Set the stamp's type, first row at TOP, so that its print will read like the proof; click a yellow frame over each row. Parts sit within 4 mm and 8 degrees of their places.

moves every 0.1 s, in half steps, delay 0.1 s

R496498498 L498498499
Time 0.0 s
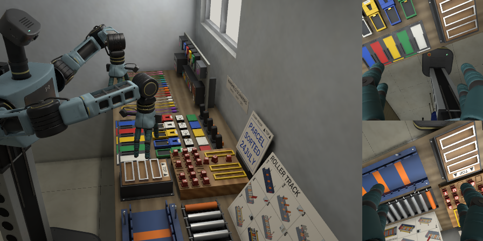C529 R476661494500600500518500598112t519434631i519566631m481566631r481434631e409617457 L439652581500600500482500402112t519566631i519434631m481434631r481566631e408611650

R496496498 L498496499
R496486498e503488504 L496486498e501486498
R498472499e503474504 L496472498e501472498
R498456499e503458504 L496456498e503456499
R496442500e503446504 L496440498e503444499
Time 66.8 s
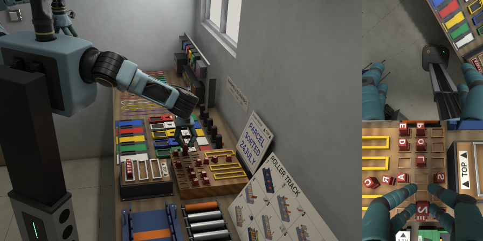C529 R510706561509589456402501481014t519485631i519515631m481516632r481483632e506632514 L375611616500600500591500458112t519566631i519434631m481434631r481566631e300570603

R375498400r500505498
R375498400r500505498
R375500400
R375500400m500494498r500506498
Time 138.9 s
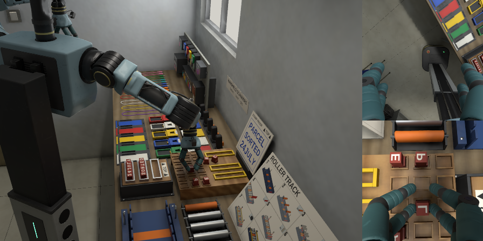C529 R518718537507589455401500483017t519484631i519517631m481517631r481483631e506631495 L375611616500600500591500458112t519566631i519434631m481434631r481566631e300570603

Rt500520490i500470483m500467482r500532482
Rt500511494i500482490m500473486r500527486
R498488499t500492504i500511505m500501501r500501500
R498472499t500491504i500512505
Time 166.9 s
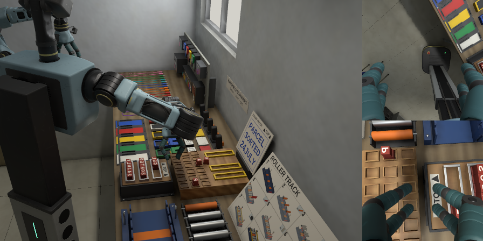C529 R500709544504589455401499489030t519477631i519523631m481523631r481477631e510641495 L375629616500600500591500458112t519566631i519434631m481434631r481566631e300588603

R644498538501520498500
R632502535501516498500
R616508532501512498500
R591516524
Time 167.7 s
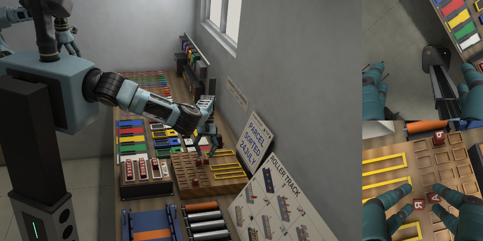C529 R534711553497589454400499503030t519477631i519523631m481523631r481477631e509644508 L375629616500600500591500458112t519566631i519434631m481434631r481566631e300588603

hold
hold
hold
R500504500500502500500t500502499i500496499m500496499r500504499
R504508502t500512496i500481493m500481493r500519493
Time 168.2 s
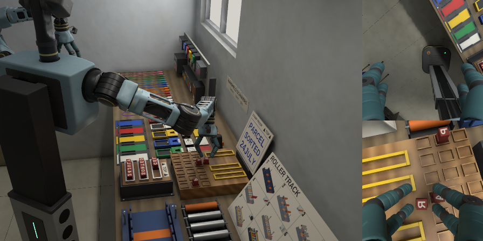C529 R535713553498589455400500503030t519477631i519523631m481523631r481477631e509645509 L375629616500600500591500458112t519566631i519434631m481434631r481566631e300588603

R504516502t500504499i500493498m500493498r500507498
R502520501t500514495i500478491m500479491r500522491
R501526498t500496503i500508504m500508504r500492504
R499526497m500509504r500491504
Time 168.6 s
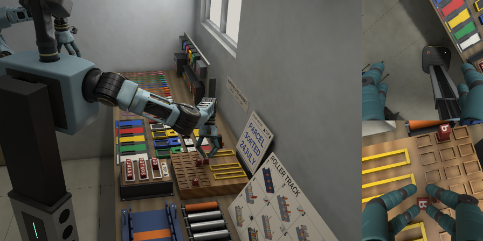C529 R535715554497589455400499504010t519485628i519511627m481511627r481489627e508646510 L375629616500600500591500458112t519566631i519434631m481434631r481566631e300588603

R498520495m500514506r500485506
R499522493498500499500m500515506r500483506
R501522494m500518506r500481506
Rm500520507r500479507
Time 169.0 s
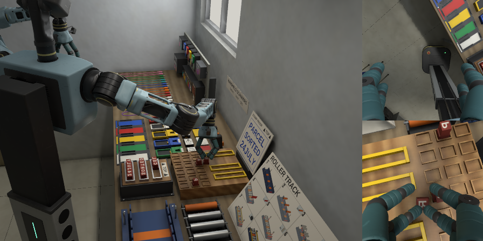C529 R535715554498590456400500504022t519481631i519519631m481509626r481492626e508646511 L373629616501600500591499458112t519566631i519434631m481434631r481566631e300588603

R503522495497500501500i500501500m500516505r500477507
Rm500501501r500475509
Rm500495499r500472509
Rr500470509
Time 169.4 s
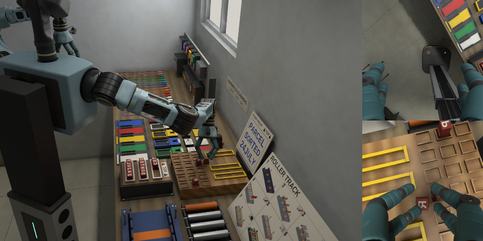C529 R535715554499590456400501504023t519480631i519520631m481526633r481491626e508646511 L374629616500600500591500458112t519566631i519434631m481434631r481566631e300588603

Rt500505500i500495500m500492499r500484508
Rt500505498i500493498m500491497r500494504
Rt500516494i500476490m500476490r500512497
Rt500525487i500464478m500463478r500526486
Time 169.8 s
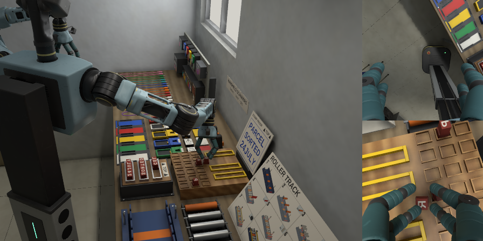C529 R535715555499590456400501504017t519484631i519517631m481518631r481491626e508646511 L374629616501600500591500458112t519566631i519434631m481434631r481566631e301587603

Ri500468479r500525486
Rt500492504i500511505m500506504r500485508
R503512493t500491504i500513506m500508505
R503500493t500491504r500484508
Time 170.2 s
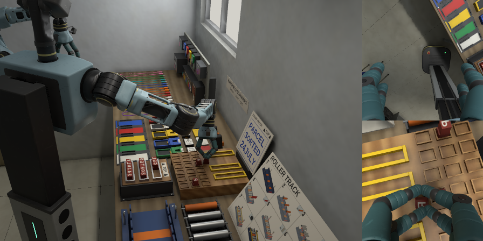C529 R535716554498590456400500504000t519493627i519504626m481509627r481499623e508646511 L374629616500600500591500458112t519566631i519434631m481434631r481566631e300588603

R502482492m500508504r500483508
R500460491i500503501r500482509
R489444490m500502501r500482508
R462444482m500499500r500492503
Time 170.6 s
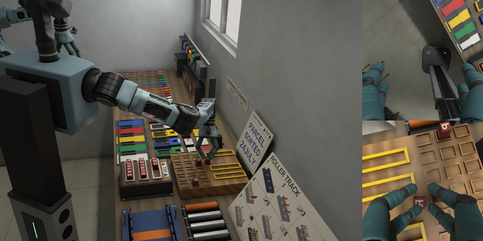C529 R535714554498589455400500504015t519484631i519515631m481517632r481487630e509645510 L375629616500600500591500458112t519566631i519434631m481434631r481566631e300588603

R432458471500496500500m500498499r500501499
R402476459500492500500t500501500i500499500r500505498
R381488451499486502500r500505498
R368496447499484502500
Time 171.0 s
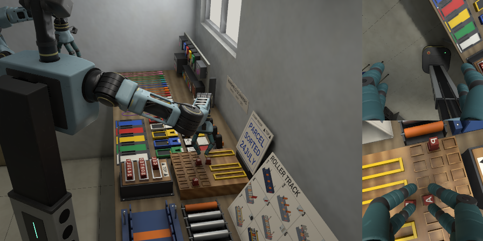C529 R528707551500589455400501502015t519484631i519516631m481516631r481481632e510642503 L375628616500600500591500458112t519566631i519434631m481434631r481566631e300588603

R362498445499482502500
R361498444499480502500r500501500
R359498443499480502500r500501500
R361498444498482504500
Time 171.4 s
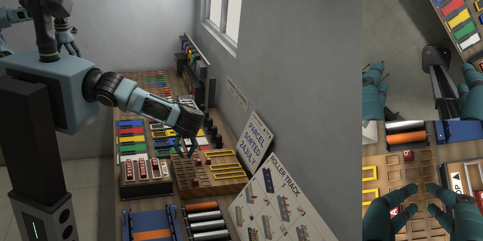C529 R509707543504589455400501493013t519485631i519515631m481515631r481484631e511638494 L375628616500600500591500458112t519566631i519434631m481434631r481566631e300588603

R368500447498484504500
R386508456499488502500
R406518464499492502500
R435526478
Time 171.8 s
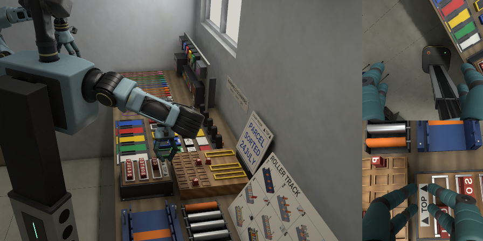C529 R489707535508589456401501484013t519485631i519515631m481515631r481485631e510638491 L375629616500600500591500458112t519566631i519434631m481434631r481566631e300588603

R461530488
R482524496
hold
hold
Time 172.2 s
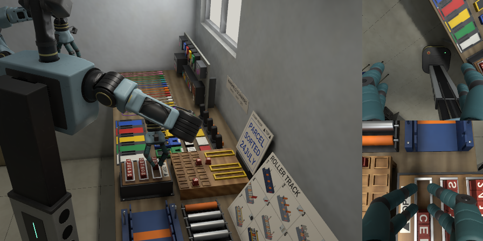C529 R481711533508589455402500482013t519485631i519515631m481515631r481485631e509642491 L375629616500600500591500458112t519566631i519434631m481434631r481566631e300588603

hold
hold
R506492501t500494500i500506500m500505500r500494500
R516486503t500492500i500508500m500508500r500492500
R542484514500502500500i500508500
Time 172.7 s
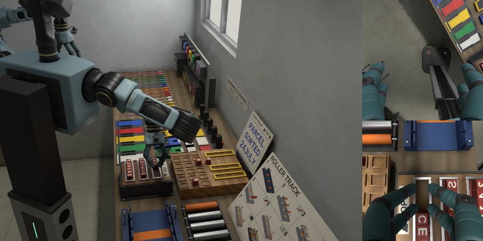C529 R481711533508589455402500482015t519484631i519515631m481516631r481484631e509642491 L375629616500600500591500458112t519566631i519434631m481434631r481566631e300588603

R571488523500504500500
R598494532500510500500
R617498539500514500500
R627498541500518500500
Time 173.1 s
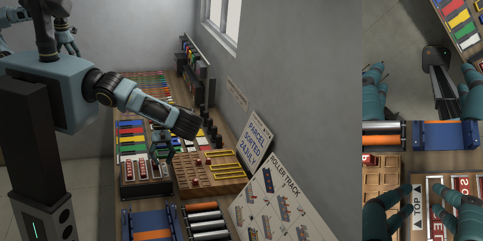C529 R489710536507589455401500484029t519477631i519523631m481523631r481477631e510640491 L375629616500600500591500458112t519566631i519434631m481434631r481566631e300588603

R633498542501518498500
R633498542501520498500
R633498542501518498500
R627498541501518498500
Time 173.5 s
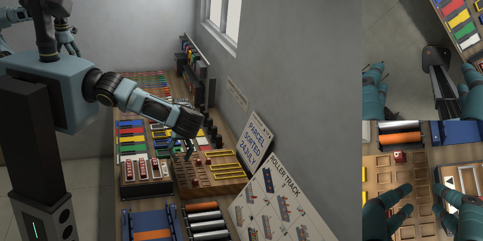C529 R509710542502589454400499494030t519477631i519523631m481523631r481477631e510639494 L375629616500600500591500458112t519566631i519434631m481434631r481566631e300588603

R621500539501516498500
R608504534501512498500
R590508530501508498500
R566514521
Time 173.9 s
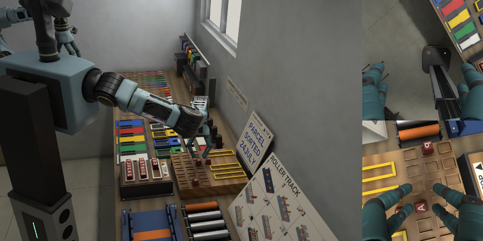C529 R528710549498589454400499503030t519477631i519523631m481523631r481477631e510642502 L375629616500600500591500458112t519566631i519434631m481434631r481566631e300588603

R542518514
R522516506
hold
hold
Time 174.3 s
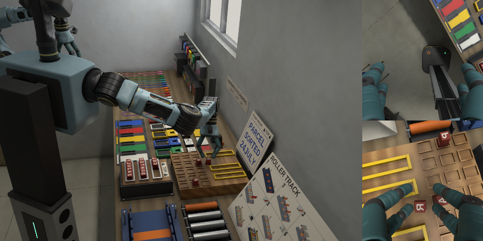C529 R537712552497589454400499505030t519477631i519523631m481523631r481477631e509644508 L375629616500600500591500458112t519566631i519434631m481434631r481566631e300588603

hold
hold
R500510500
R502520501
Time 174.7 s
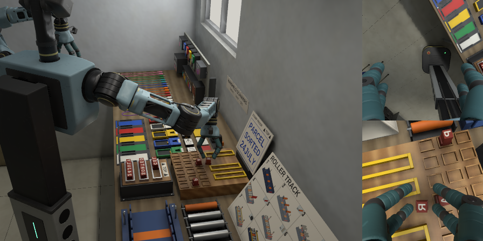C529 R537713552498589454400500505030t519477631i519523631m481523631r481477631e509645509 L375629616500600500591500458112t519566631i519434631m481434631r481566631e300588603

R502528501
R502530501
hold
R498512499
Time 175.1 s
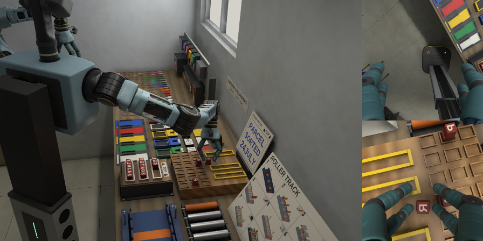C529 R538717552497589454400499505030t519477631i519523631m481523631r481477631e508646510 L375629616500600500591500458112t519566631i519434631m481434631r481566631e300588603

hold
hold
hold
Rt500505500i500495500m500495500r500505500
hold
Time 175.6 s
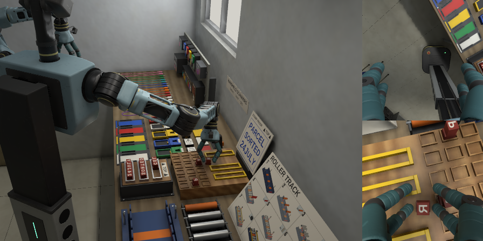C529 R538718552498589455400500505030t519477631i519523631m481523631r481477631e508647511 L375629616500600500591500458112t519566631i519434631m481434631r481566631e300588603

Rt500505500i500495500m500495500r500505500
Rt500505500i500495500m500495500r500505500
Rt500505498i500493498m500493498r500506498
Rt500513495i500480492m500480492r500519492
